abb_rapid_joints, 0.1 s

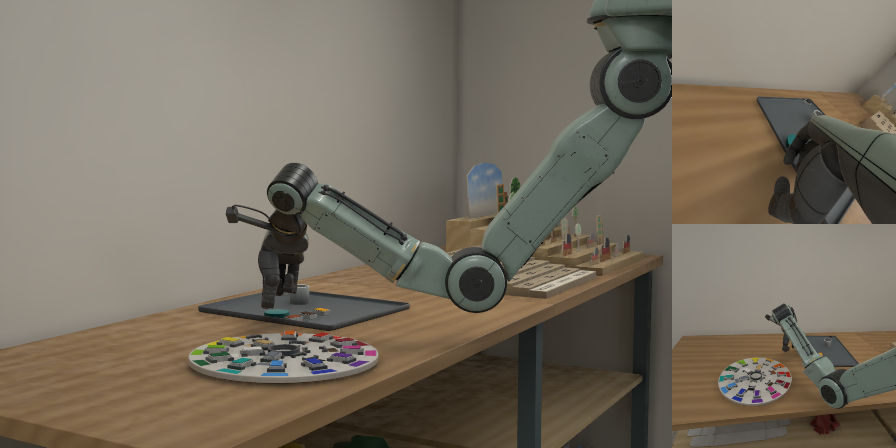R joints -31 32 91 -37 -107 70, 671 217 41, 10 9 -99, 61 -79 -1, 11, tips 22 35 128, 24 78 131, 8 53 89, -13 49 80. Torso joints 544. Base. Camera -444 1566 364, 58 -81 -10, -82 -58 0
MoveAbsJ [-30.6,32.1,90.8,-37.1,-106.5,69.5], vmax, fine, tool0;
g_MoveTo 11.2;
Set_thumb [22.0,35.0,128.4];
Set_index [23.7,77.8,130.5];
Set_middle [8.1,52.8,89.0];
Set_ring [-13.3,48.7,79.8];
Set_torso [543.8];
Set_base [0.0,0.0,0.0];

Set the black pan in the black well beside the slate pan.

MoveAbsJ [-25.8,33.3,88.3,-36.5,-104.1,68.4], vmax, fine, tool0;
g_MoveTo 11.6;
Set_thumb [21.9,35.1,128.4];
Set_middle [8.1,52.8,89.2];
Set_ring [-13.3,48.7,79.9];
